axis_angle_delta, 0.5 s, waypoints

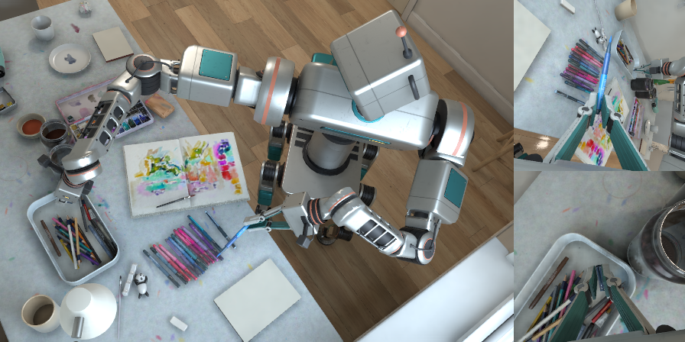R 568 -799 53, 2 -41 -91, -100 -5 0, 10. L 568 -245 195, 11 -77 -62, -35 -62 70, 9. Camera 1059 -284 1318, -50 2 -86, -19 97 13

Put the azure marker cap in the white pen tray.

right position: 0.0 0.0 -2.8; rotation: 0.13 -0.89 0.44 0.2; gripper: 2.5
left position: 0.0 0.1 0.0; rotation: -0.13 0.32 -0.94 0.8; gripper: 0.0
